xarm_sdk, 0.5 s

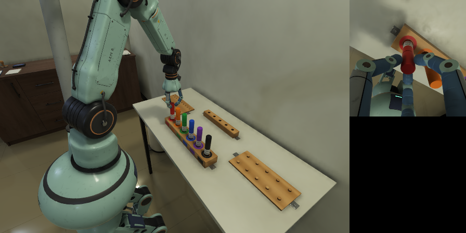R 353 185 140, -1 0 -100, 10 -99 0, 23, tips 0 -19 146, 17 10 145, -17 10 146. Base. Camera -7 -508 609, 39 72 -58, 87 -49 -2
arm.set_servo_cartesian([353.2, 184.7, 140.1, -179.9, 0.6, 5.8])
arm.set_gripper_position(140)
arm.move_thumb(0.0, -18.9, 146.1)
arm.move_index(17.1, 10.2, 145.5)
arm.move_middle(-17.4, 10.3, 146.1)
base.move(0.0, 0.0, 0.0)

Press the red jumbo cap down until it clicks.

arm.set_servo_cartesian([353.7, 184.5, 162.8, -179.9, 0.5, 5.8])
arm.set_gripper_position(169)
arm.move_thumb(0.0, -21.9, 146.7)
arm.move_index(18.5, 11.1, 146.6)
arm.move_middle(-19.5, 11.0, 147.1)
base.move(0.0, 0.1, 0.0)
